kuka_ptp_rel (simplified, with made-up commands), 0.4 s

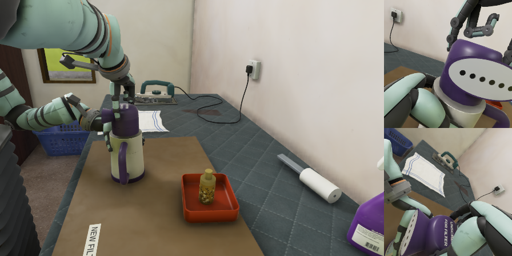R joints 91 63 -78 118 91 -56 43, 473 -72 207, 0 1 -100, 61 80 1, 41, tips 11 2 105, 14 74 105, 6 38 53. L joints 24 13 -40 112 12 -55 111, 471 -71 114, 23 -87 -44, -97 -25 0, 73, tips 13 2 105, 18 -83 105, 5 -84 106. Torso joints 223. Base. Camera 404 -642 398, 38 84 -38, 92 -39 5

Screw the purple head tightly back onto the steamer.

R: PTP_REL {A1 0.78, A2 -0.30, A3 -0.67, A4 0.98, A5 -2.80, A6 -2.32, A7 8.13}
R: GRIP(26.1)
R: SET_thumb({thumb_x 2.4, thumb_y -0.4, thumb_z -0.1})
R: SET_index({index_x -0.5, index_y 1.5, index_z 1.2})
L: PTP_REL {A1 0.02, A2 -0.09, A3 -0.04, A4 -0.06, A5 -0.07, A6 -0.05, A7 0.01}
L: GRIP(58.6)
L: SET_thumb({thumb_x 1.6, thumb_y 1.0, thumb_z -0.8})
L: SET_middle({middle_x 0.8, middle_y 1.2, middle_z 0.2})
